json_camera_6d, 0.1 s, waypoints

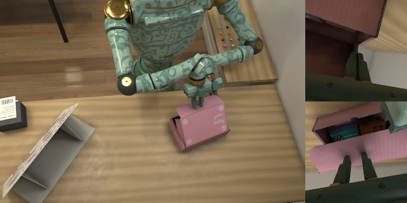R 203 17 1172, 11 79 60, 93 -29 21, 24. L 311 16 1255, 33 94 10, 89 -35 30, 2. Base. Camera 1243, 7 -42 -91
{"right": {"position": [0.203, 0.017, 1.172], "rotation": [-0.345, -0.536, 0.771, 0.932, -0.291, 0.215], "gripper": 0.024}, "left": {"position": [0.311, 0.016, 1.255], "rotation": [-0.320, 0.009, 0.947, 0.888, -0.345, 0.304], "gripper": 0.002}, "base": [0.000, 0.000, 0.000]}

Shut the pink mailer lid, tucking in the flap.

{"right": {"position": [0.204, 0.017, 1.173], "rotation": [-0.345, -0.535, 0.771, 0.932, -0.293, 0.214], "gripper": 0.024}, "left": {"position": [0.311, 0.016, 1.254], "rotation": [-0.326, 0.010, 0.945, 0.887, -0.342, 0.309], "gripper": 0.000}, "base": [0.000, 0.000, 0.000]}
